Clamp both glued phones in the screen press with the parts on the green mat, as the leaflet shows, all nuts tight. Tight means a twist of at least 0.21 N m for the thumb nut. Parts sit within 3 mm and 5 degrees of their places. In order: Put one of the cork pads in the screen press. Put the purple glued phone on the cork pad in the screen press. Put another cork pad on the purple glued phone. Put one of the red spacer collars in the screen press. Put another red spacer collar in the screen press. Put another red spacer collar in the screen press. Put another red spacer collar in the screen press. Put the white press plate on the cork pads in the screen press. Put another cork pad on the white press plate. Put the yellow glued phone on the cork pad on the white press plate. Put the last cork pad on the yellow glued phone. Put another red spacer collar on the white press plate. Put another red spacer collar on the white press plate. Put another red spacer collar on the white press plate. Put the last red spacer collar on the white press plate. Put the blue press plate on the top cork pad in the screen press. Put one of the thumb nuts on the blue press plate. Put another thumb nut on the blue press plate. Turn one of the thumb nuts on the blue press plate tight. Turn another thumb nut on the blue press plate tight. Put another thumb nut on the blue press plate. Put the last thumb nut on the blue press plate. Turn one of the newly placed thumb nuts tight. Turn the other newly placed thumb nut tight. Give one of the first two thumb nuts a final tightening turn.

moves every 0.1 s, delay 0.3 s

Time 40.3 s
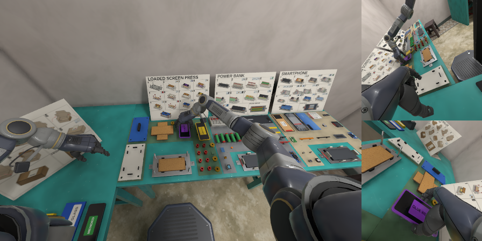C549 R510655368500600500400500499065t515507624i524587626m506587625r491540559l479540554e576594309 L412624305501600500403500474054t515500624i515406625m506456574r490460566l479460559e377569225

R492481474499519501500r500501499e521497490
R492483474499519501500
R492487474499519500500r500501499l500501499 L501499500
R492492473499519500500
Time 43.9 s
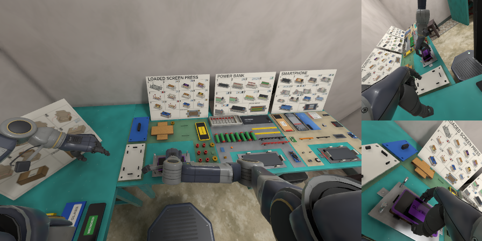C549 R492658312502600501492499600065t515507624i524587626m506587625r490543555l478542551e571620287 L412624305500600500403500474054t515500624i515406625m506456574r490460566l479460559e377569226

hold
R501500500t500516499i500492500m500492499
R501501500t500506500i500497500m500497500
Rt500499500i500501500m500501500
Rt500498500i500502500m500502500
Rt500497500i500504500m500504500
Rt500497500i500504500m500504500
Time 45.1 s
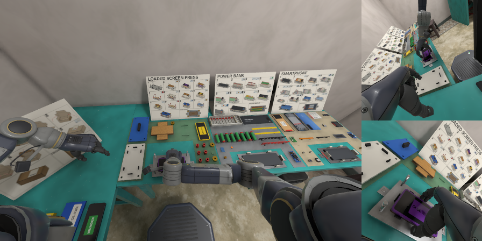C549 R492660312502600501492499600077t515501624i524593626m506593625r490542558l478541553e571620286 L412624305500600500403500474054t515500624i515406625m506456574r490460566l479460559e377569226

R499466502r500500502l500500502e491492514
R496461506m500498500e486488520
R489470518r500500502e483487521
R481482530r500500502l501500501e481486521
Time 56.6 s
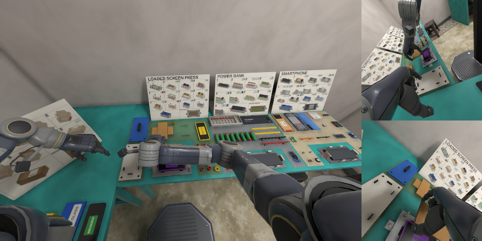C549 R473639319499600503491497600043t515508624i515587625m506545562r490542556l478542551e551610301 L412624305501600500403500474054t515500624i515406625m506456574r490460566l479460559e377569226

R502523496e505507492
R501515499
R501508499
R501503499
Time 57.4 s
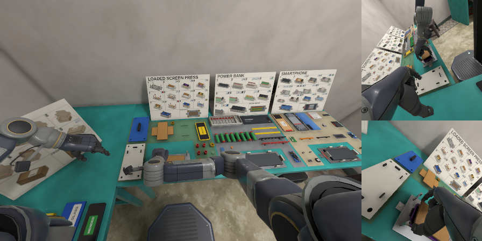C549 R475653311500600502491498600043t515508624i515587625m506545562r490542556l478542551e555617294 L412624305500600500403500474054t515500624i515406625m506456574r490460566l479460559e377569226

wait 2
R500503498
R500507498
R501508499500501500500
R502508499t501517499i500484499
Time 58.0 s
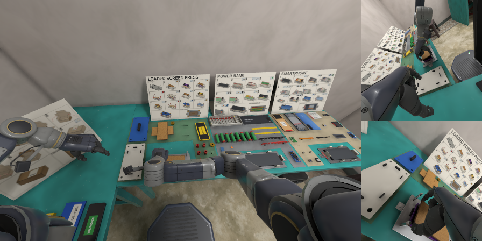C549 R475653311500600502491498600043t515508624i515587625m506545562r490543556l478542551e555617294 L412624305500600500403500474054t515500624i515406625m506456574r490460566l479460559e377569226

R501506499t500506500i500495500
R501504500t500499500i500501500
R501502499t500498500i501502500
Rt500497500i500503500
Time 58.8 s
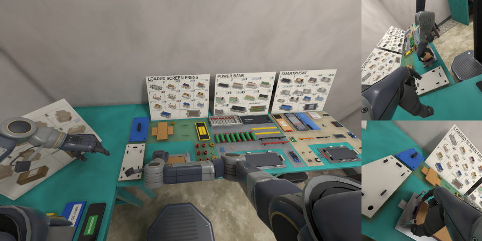C549 R475658311500600502492498600048t515505624i515590625m506545562r490543556l478542551e555618292 L412624305500600500403500474054t515500624i515406625m506456574r490460566l479460559e377569226

R501491499m500500506l500499503
R501481499m500500505r500500503l500500502
R502469500500498500500m500499504r500500502e497490511
R505462500500495500500t500504500i500495500r500500503l501499504e500488514
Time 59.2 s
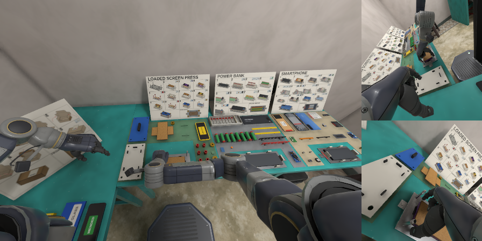C549 R475657311500600502492498600054t515500624i515594625m506544569r490541562l478540555e555618292 L412624305500600500403500474054t515500624i515406625m506456574r490460566l479460559e377569226

R511471501499491501500t500512500i500487500l501499503e512491510
R516485501499486501500t500512500i500487500
R519494501499483501500t500511500i500488500
R520498501498482501500t500510500i500488500
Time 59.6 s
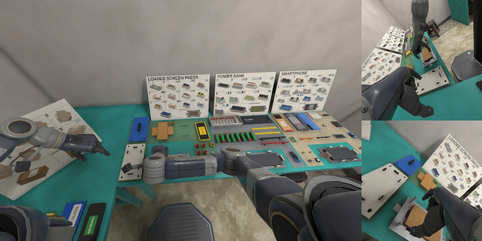C549 R477644311499600502486498599050t515502624i515591625m506543574r490540565l479539559e555615296 L412624305501600500403501474054t515500624i515406625m506456574r490460566l479460559e377569226

R520499501498482501500t500509500i500489500
R519500502498481501500t500509500i500495500
R519500502498481501500t500499500e538488495
R520499502498482501500t500504499i500493499m500500499r500500499l500500499e537484496
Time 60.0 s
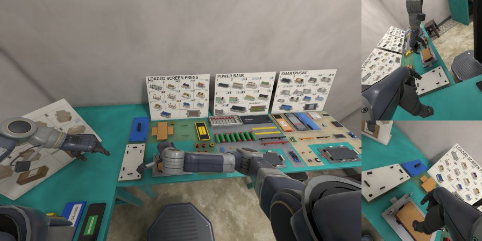C549 R484642312498600499461500592027t515517625i515574625m506543574r490540566l479539560e569614296 L412623305500600500403500474054t515500624i515406625m506456574r490460566l479460559e377569226

R521499502498482501500t500502500i500498500m500500501r500499500l500501500
R520500502498481501500t500505499i500496499m500501500r500500499
R520499502498481501500t500512498i501490498m500500498r500500498l500501498
R520499502498482501500t500502500i500498500m499500500r500501500l500499500
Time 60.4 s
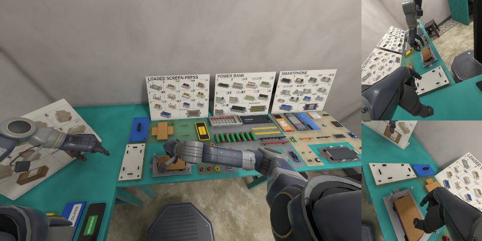C549 R493642313498600496437502577019t515522624i515568625m506543574r490540566l479539559e586609293 L412624305501600500403501474054t515500624i515406625m506456574r490460566l479460559e377569226

R520500502498482501500t500506499i500495499m500500499r500500499l500500499
R520500502498481501500t500495501i499507501m500500502r500500501l500500501
R520500502498481501500r500500501
R520500502498481500500m500500501
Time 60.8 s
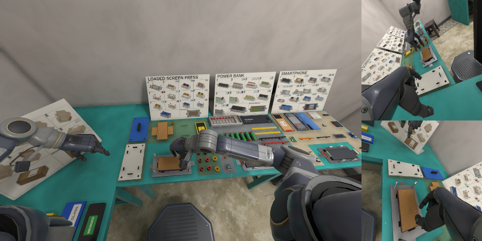C549 R501642314498600492417503556009t515529623i516563624m506543573r490540565l478539559e600601290 L412624305501600500403501474054t515500624i515406625m506456574r490460566l479460559e377569226

R519500502498481501500
R519499502498481501500
R519499501498481501500
R519500501498481501500
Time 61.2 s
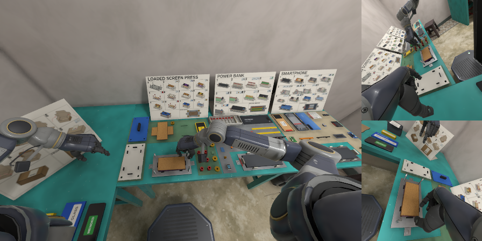C549 R510642315500599489405504530015t515525624i515568625m506544574r490540566l478540559e608591289 L412624305500600500403500474054t515500624i515406625m506456574r490460566l479460559e377569226

R520500502498481501500e501496501
R520500501498481501500e500495503
R519500501499481501500
R518501502499482501500
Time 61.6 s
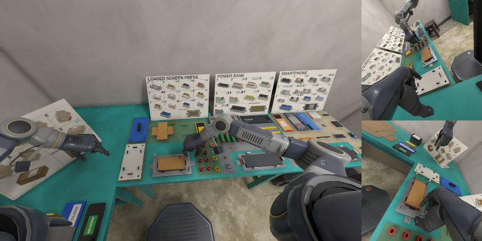C549 R518642316502599486400502502016t515525624i515568625m506544574r490540566l478540559e610589287 L412624305500600500403500474054t515500624i515406625m506456574r490460566l479460559e377569226

R518505501498483500500
R516510501498485500500
R510515500499490500500
R505518499500495500500
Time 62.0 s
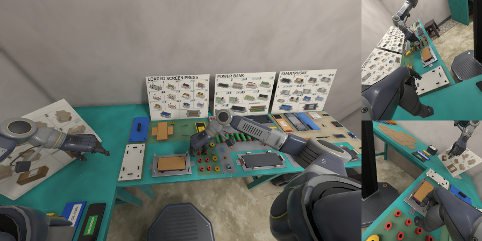C549 R527643317505599485404500474016t515525624i515568625m506544574r490540566l478540559e610588288 L412624305500600500403500474054t515500624i515406625m506456574r490460566l479460559e377569226

R502514499e497503502
R500508500
R500503500
R501501499
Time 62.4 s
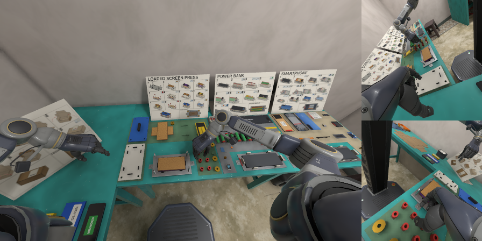C549 R530649317506599484408500461016t515525624i515568625m506544574r490540566l478540559e608590289 L412624305500600500403500474054t515500624i515406625m506456574r490460566l479460559e377569226

hold
hold
hold
R500508498
R501516498
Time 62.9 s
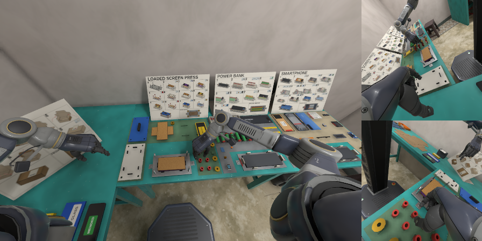C549 R530651317507599484408500461016t515525624i515568625m506544574r490540566l478540559e608590290 L412623305500600500403500474054t515500624i515406625m506456574r490460566l479460559e377569226

R501517498
R501515499t500504500i500497500
R501511499t500505500
R501507499i500496500
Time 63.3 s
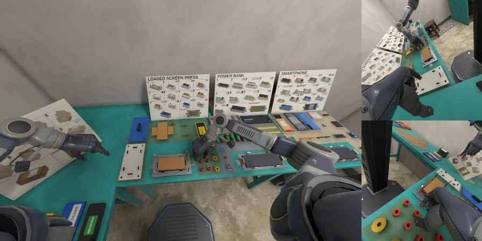C549 R531655317507599484408500461016t515525624i515568625m506544574r490540566l478540559e607592289 L412624305500600500403500474054t515500624i515406625m506456574r490460566l479460559e377569226

Rt500504500i500496500
R500501499i500496500
Rt499503500i500496500
Rt500501500i500498500
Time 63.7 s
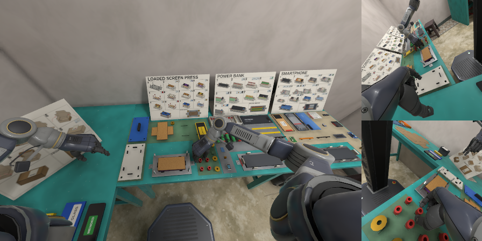C549 R531660317507599484408500461010t515530624i515565625m506543574r490540566l478540559e606594288 L412624305500600500403500474054t515500624i515406625m506456574r490460566l479460559e377569226

Rt500506498i501494498m500500498r500500498l501500499
Rt501510497i502490497m500500497r500500497l501500497
R501498499t501510497m500500497
R501491499m500500497r500500497e502492504
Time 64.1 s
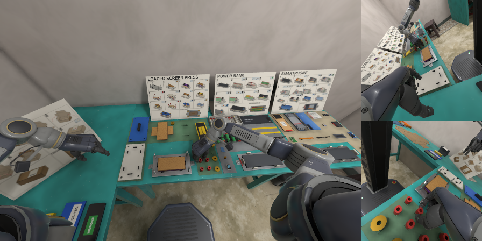C549 R531660317507599484408500461006t515532624i515562625m506543574r490540566l478540559e606595288 L412624305500600500403500474054t515500624i515406625m506456574r490460566l479460559e377569226

R500481500i501491497m500500497r500500497l501500498e503489505
R498468500m500500497l501501498e504487505
R494460499t501510497m500500497r500500497l500500498e503484508
R483467500m500500497l500500498
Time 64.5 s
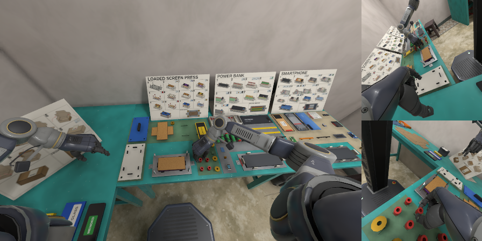C549 R531657317507599484408500461004t515533624i516560625m506544570r490540562l479540556e607593289 L412624305500600500403500474054t515500624i515406625m506456574r490460566l479460559e377569226

R469479501m500500497r500501497l500500498
R457490502e472497528
R449497502m500500497l500501498e465499530
R446500502500500500500m500501498r499501498e460501529
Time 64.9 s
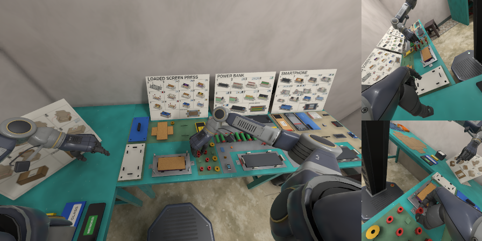C549 R525643317507599485408500461004t515533624i516560625m506544566r490540559l479540553e607587293 L412623305500600500403500474054t515500624i515406625m506456574r490460566l479460559e377569226

R446500502e457501526
R446500503e455500523
R447500502m500500499r500502499l500501500e454499520
R448500502e453498516
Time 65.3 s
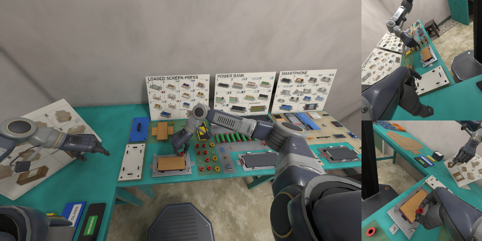C549 R502641318507598484408501461004t515533624i516560625m507544563r490542557l478541551e593586305 L412624305500600500403500474054t515500624i515406625m506456574r490460566l479460559e377569226

R452500502e455497512
R463501502
R476503501
R489504500
